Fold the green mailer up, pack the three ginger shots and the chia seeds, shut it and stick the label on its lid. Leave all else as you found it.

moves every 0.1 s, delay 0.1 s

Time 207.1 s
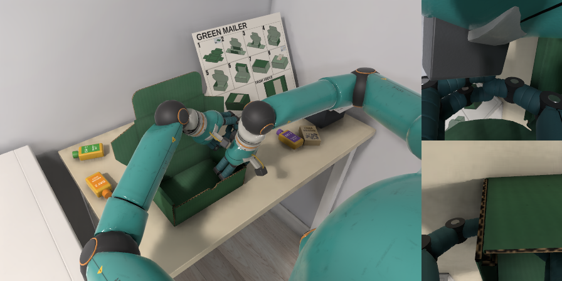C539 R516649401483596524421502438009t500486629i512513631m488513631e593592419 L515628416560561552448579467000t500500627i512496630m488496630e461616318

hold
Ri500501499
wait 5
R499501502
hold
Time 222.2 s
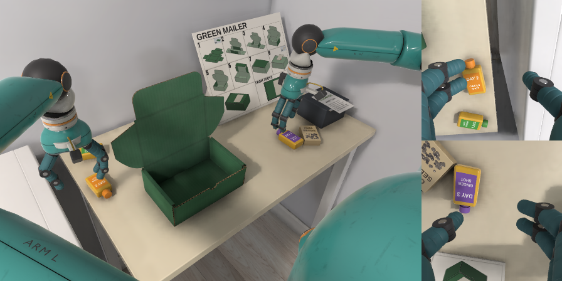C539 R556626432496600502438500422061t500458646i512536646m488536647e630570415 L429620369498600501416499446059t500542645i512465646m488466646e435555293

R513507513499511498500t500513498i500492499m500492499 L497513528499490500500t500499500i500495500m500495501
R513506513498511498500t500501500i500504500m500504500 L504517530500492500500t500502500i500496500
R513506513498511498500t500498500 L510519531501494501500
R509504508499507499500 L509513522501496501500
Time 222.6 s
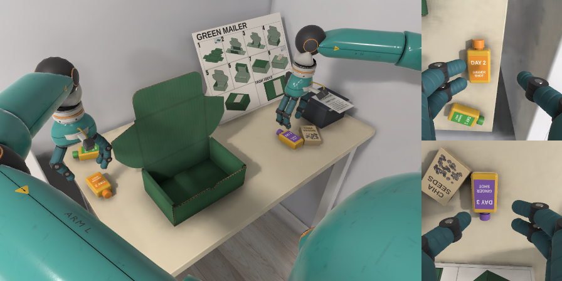C539 R562629438500600500426500433048t500467645i512531646m488532646e632570414 L429626381499600500425499434059t500539645i512462646m488463646e440560307

R504502503 L504504509
Lm500499500
L499500499500500500500
hold
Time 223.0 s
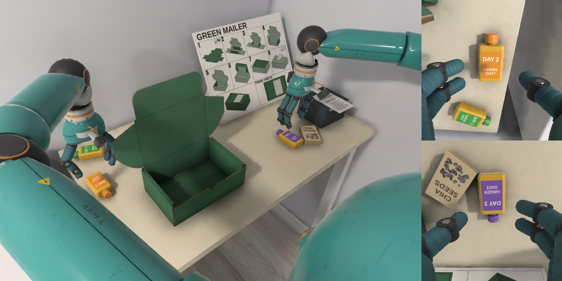C539 R563630439500600500423500436054t500464645i512535646m488535646e633570414 L430629385498600500426499432061t500540645i512461646m488462647e443562313

hold
R499511500500501500500 L500511500
R499523500500502500500e499505501 L500523500500499500500
R500528501500502500500 L500529501
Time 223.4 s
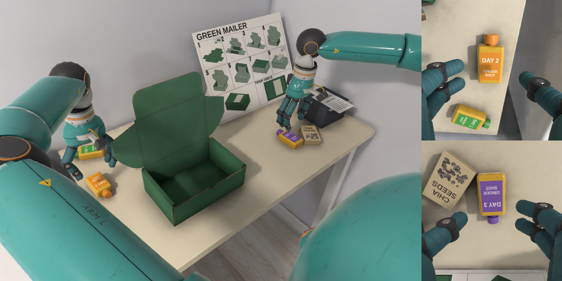C539 R563631439500600500423500437054t500464645i512535646m488535646e633571414 L430630385498600500426499432061t500540645i512461646m488461647e443563313

R499526501500502500500 L500526501500499500500
R499521500 L500520500
R500516500 L500516500
R501513500 L500513500
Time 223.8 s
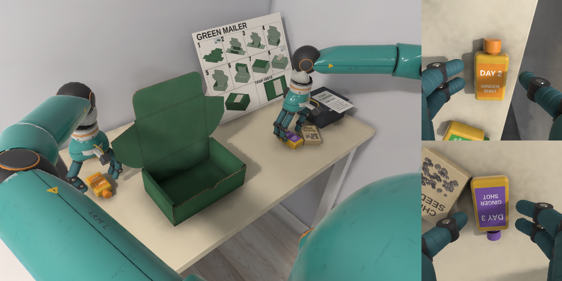C539 R563642440501600500421500439054t500464645i512535646m488535646e632574414 L430641386498600499428498431061t500540645i512461646m488461647e443569314

R500511500 L500511500
R500507500 L500507500
hold
hold
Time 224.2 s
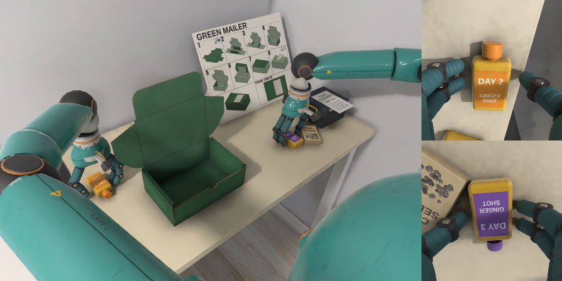C539 R563647440501600500421500439054t500464645i512535646m488535646e632576414 L430646386498600500428498431061t500540645i512461646m488461647e443571314

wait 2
Rt500504500i500496500m500496500 Lt500496500i500504500m500504500
Rt500505500 Lt500495500i500505500m500505500
Ri500496500m500496500 Lt500495500i500505500m500505500
Rt500505500i500496500m500496500 Lt500495500i500505500m500505500
Rt500505500i500496500m500496500 Lt500495500i500505500m500505500
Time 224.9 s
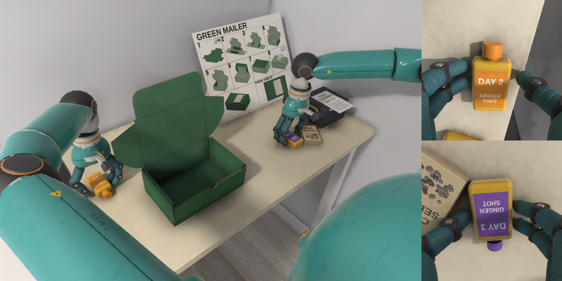C539 R563647440500600500421500439048t500467645i512532646m488532646e632576414 L430646386498600500427498431054t500536645i512465646m488465647e443571314

Rt500505500i500496500m500496500 Lt500495500i500505500m500505500
Rt500505500i500496500m500496500 Lt500495500i500505500m500505500
Rt500501500i500500501m500500501 Lt500495500i500505500m500505500
Rt500505498i500497499m500496499 Lt500495500i500505500m500505500
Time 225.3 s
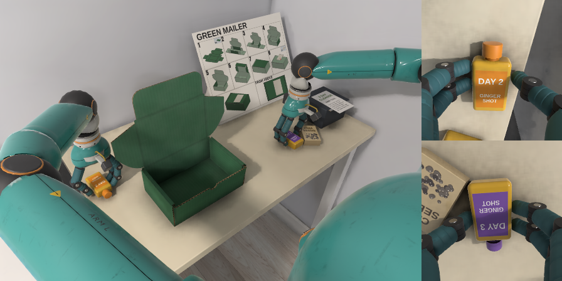C539 R563647440500600500421500439040t500472646i512528646m488529646e632576414 L430646386498600500427498431042t500530645i512471647m488471647e443571314

Rt500510497i500493498m500492498 Lt500499500i500501500m500501500
Rt500513496i500490497m500490497 Lt500495499i500504499m500504499
Lt500490497i500508498m500508498
Rt500513497i500490498m500490498 Lt500486496i500510497m500510497
Lt500487496
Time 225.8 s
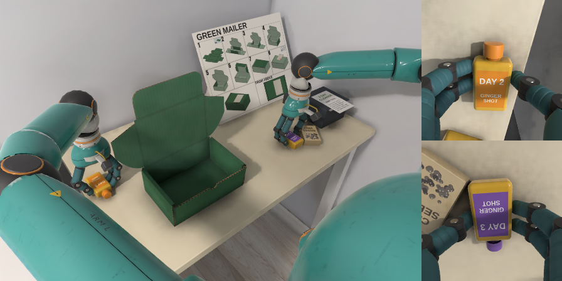C539 R563647440501600500421500439037t500473645i512527646m488528646e632576414 L430646386498600500427498431037t500528645i512473646m488473647e443571314

Lt500487496i500510497m500511497
Li500510498
hold
R500499500 L500499500
R500493500 L500493500
R499483500 L500484500
R497470498 L497472497
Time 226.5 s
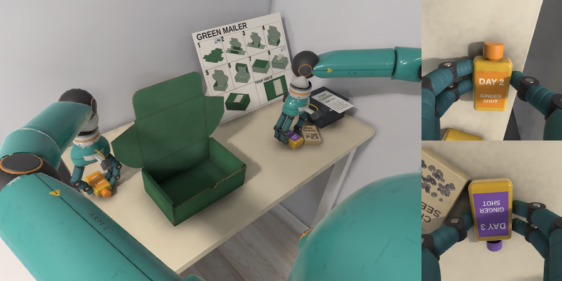C539 R563645440500600500421500439037t500474645i512528646m488528646e632576414 L430644386498600500427498431037t500527645i512473646m488473646e443571314

R494461496500499500500 L494463492
R484466488500492500500 L490461486500503500500
R473478480500485500500 L490466480500506500500
R466486476500481499500 L492473476500509500500
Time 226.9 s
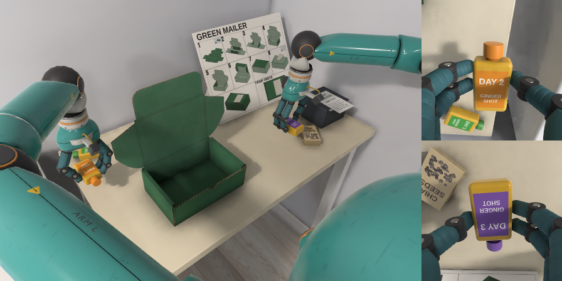C539 R558631436500600500426500432037t500474645i512528646m488528646e630572415 L427629381498600500425498433037t500527645i512473646m488473646e441563309

R465489476500481499500e471503510 L497479474500511500500
R464490475500481500500 L505486473499512500500
R464489474500481501500 L511491472499514500500
R467492476500481500500 L513495472499515499500e492490472
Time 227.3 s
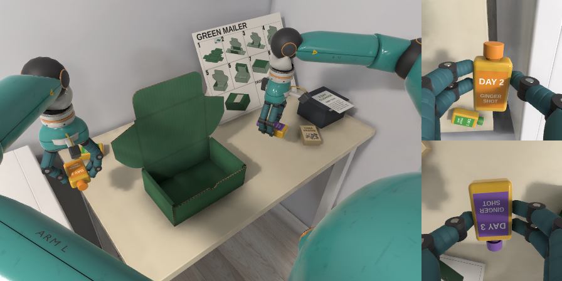C539 R543626425501600500449500414037t500474645i512528646m488528646e618573419 L428621370498600500415498447037t500527645i512473646m488473646e436557297

R470493479500481500500 L513494472499515499500
R474497481499481500500 L514495472499515500500
R477499484500482500500 L514495473500515500500
R479500485500482500500 L514496474500515499500
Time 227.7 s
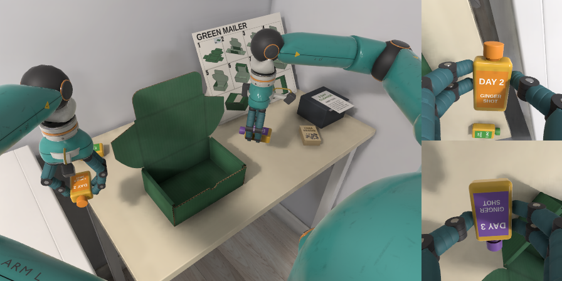C539 R531624415501600500475500403037t500473645i512528646m488528646e605575420 L434619358498600500405498468037t500527645i512473646m488473646e433553285

R480500486500481500500 L512497476499515499500
R480501486500481501500 L511499479499515500500
R479501486500481501500 L511500480499515500500
R480500486500481500500 L510500480499515500500
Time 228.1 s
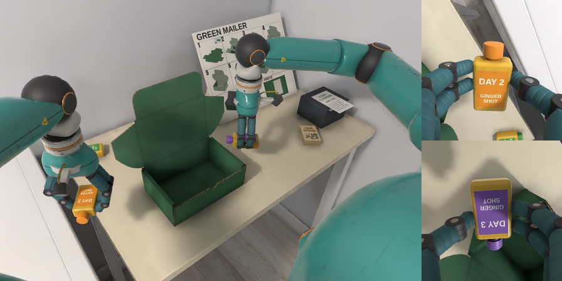C539 R522624409500600500503500400037t500473645i512528646m488528646e595577420 L440618348498600500400498490037t500527645i512473646m488473646e431552275

R480500485500481500500 L510499480499515499500
R479501485500482500500 L510499481500515499500
R479501486500482500500 L510500481500515500500
R480500486500481500500 L510500480499515500500
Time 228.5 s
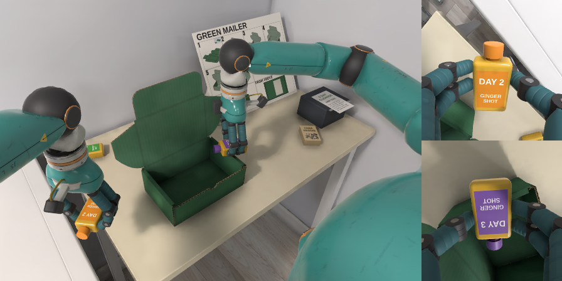C539 R513625402501600500531500405037t500473645i512528646m488528646e585578419 L445618339498600500401498514037t500527645i512473646m488473646e431552268

R480500485500481500500 L510499480499515500500
R480501485500481500500 L510499480500515500500
R481501487500483501500 L509500482500514500500e502496484
R488500492500490501500 L506500489499509499500
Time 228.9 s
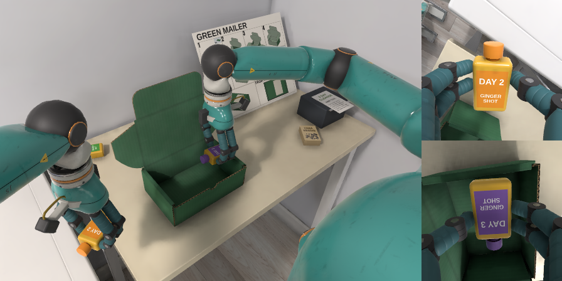C539 R504625396501600500557500418037t500474645i512528646m488528646e575579417 L449618331498600500407498536037t500527645i512473646m488473646e431552260

hold
hold
R501500500500500500500
hold
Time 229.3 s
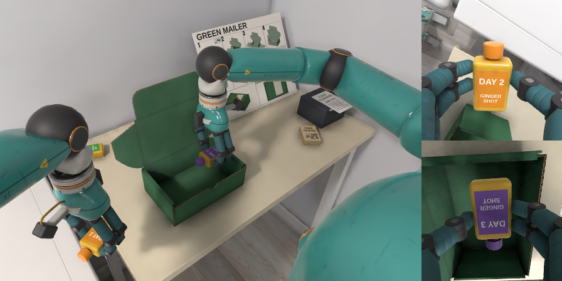C539 R502625394500600500562500421037t500474645i512528646m488528646e572579416 L450618329498600500409499541037t500527645i512473646m488473646e432551258

R500499500
R499507501
R498521503
R498532503
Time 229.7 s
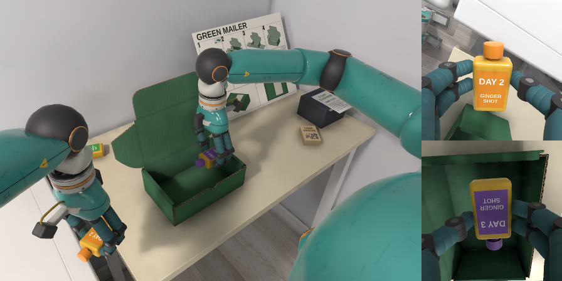C539 R502626394500600500562500421037t500474645i512528646m488528646e572579415 L450618329499600500409499540037t500527645i512473646m488473646e432551258

R497534503
R497530503
R499522502
R500516501e502504500
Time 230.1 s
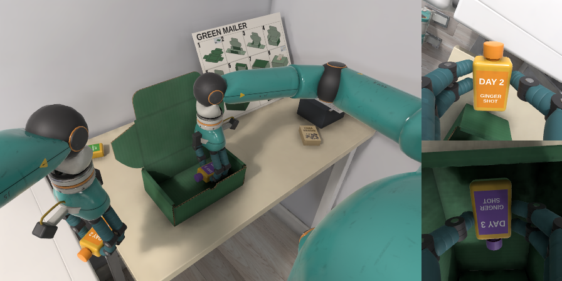C539 R501641396501600500562500421037t500474645i512528646m488528646e572586415 L450618329499600500409499540037t500527645i512473646m488473646e432551258

R500516500
R500512500
hold
hold
